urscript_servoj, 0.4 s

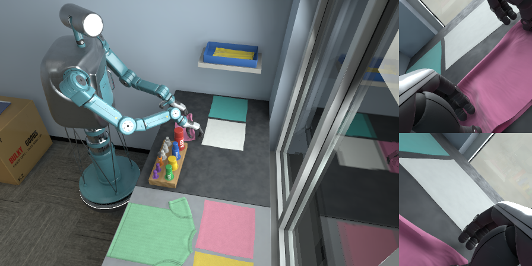R joints 43 8 -41 61 -2 -55 48, 627 -133 19, 10 -2 -99, 99 -13 10, 36, tips 15 21 124, 21 73 125, 4 72 125. L joints 34 4 -41 77 -2 -65 39, 545 48 16, 1 0 -100, -100 7 -1, 19, tips 15 -30 124, 21 -64 126, 4 -64 125. Torso joints 328. Base. Camera 529 -1372 1193, 7 73 -68, 100 -8 2
servoj([0.7537, 0.1316, -0.7150, 1.0711, -0.0399, -0.9685, 0.8389]) # right
rq_move(159) # right
set_thumb([0.015, 0.021, 0.124]) # right
set_index([0.021, 0.073, 0.125]) # right
set_middle([0.004, 0.072, 0.125]) # right
servoj([0.5866, 0.0613, -0.7214, 1.3450, -0.0395, -1.1428, 0.6822]) # left
rq_move(204) # left
set_thumb([0.015, -0.030, 0.124]) # left
set_index([0.021, -0.064, 0.126]) # left
set_middle([0.004, -0.064, 0.125]) # left
set_torso([0.328])
set_base([0.000, 0.000, 0.0000])

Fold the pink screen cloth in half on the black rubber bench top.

servoj([0.7514, 0.1379, -0.7123, 1.1002, -0.0381, -0.9901, 0.8349]) # right
rq_move(187) # right
set_thumb([0.015, 0.027, 0.124]) # right
set_index([0.021, 0.068, 0.125]) # right
set_middle([0.004, 0.066, 0.125]) # right
servoj([0.5880, 0.0638, -0.7193, 1.3668, -0.0352, -1.1631, 0.6779]) # left
rq_move(188) # left
set_thumb([0.017, -0.026, 0.125]) # left
set_index([0.021, -0.066, 0.126]) # left
set_middle([0.004, -0.065, 0.125]) # left
